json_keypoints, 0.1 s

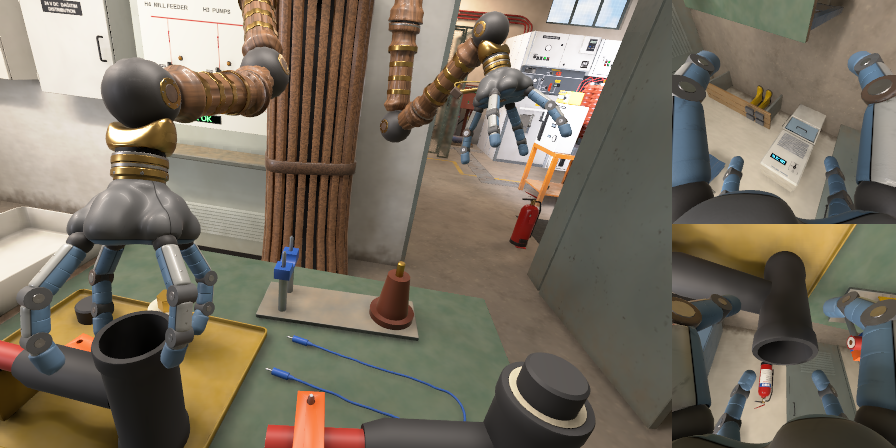R 927 -354 190, 46 -2 -89, 66 68 32, 139, tips 0 -83 178, 77 0 178, 0 76 178, -76 0 179. L 561 369 364, 50 13 -85, -68 -54 -49, 195, tips 0 110 179, 110 0 179, 0 -110 179, -110 0 179. Camera 1261 -216 497, -88 23 -43, 20 97 10
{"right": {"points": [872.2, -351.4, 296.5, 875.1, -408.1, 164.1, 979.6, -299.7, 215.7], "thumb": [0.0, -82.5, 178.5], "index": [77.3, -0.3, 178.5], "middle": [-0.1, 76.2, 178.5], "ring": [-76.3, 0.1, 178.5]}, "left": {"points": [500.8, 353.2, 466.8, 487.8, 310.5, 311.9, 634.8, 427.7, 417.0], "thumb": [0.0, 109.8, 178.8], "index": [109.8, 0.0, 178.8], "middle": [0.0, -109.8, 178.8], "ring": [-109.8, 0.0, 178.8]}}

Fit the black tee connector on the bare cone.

{"right": {"points": [871.5, -351.8, 274.0, 880.5, -402.8, 144.6, 973.5, -306.0, 190.7], "thumb": [0.0, -75.5, 178.5], "index": [64.5, -0.3, 178.5], "middle": [-0.1, 63.8, 178.5], "ring": [-63.9, 0.1, 178.5]}, "left": {"points": [500.5, 353.2, 466.8, 487.6, 310.7, 311.8, 634.6, 427.6, 417.2]}}
